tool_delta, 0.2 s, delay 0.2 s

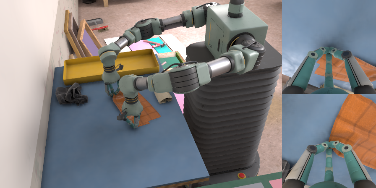R -200 940 1205, 1 100 0, 43 0 -90, 0, tips 0 -5 147, 6 4 147, -10 6 148. L -84 940 956, 0 100 1, -100 0 9, 0, tips 0 6 147, 5 -3 148, -9 -6 147. Base. Camera 961, -3 62 78, 100 5 0

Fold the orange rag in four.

R487500500500499504512t500517489i481489486m523486485 L512520500500500504513t500482489i478513484m520512486 B500500500
